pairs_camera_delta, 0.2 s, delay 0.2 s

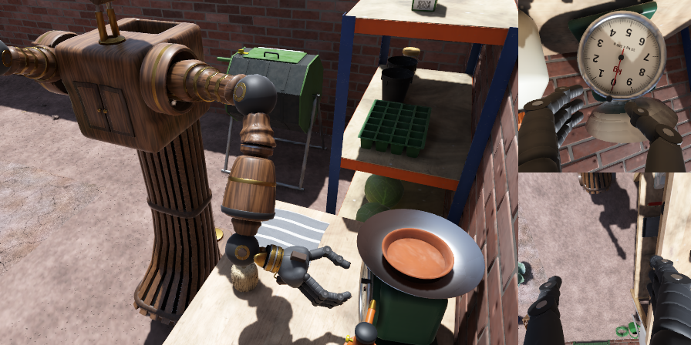R -655 0 768, 4 81 58, 91 21 -35, 126, tips 0 -75 145, 23 74 147, 0 74 147, -23 74 147. L 185 242 878, 95 31 4, 22 -77 60, 62, tips 0 40 145, 23 -40 147, 0 -40 147, -23 -40 147. Camera 1786, -4 -81 -58

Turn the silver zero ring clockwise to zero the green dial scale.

R: position x=+0 y=+0 z=+0 | L: position x=-70 y=-6 z=+12 rotation rx=+0.0 ry=+0.0 rz=-0.1 grip=+64 thumb thumb_x=+0 thumb_y=+36 thumb_z=-1 index index_x=+0 index_y=-29 index_z=+0 middle middle_x=+0 middle_y=-29 middle_z=+0 ring ring_x=+0 ring_y=-29 ring_z=+0
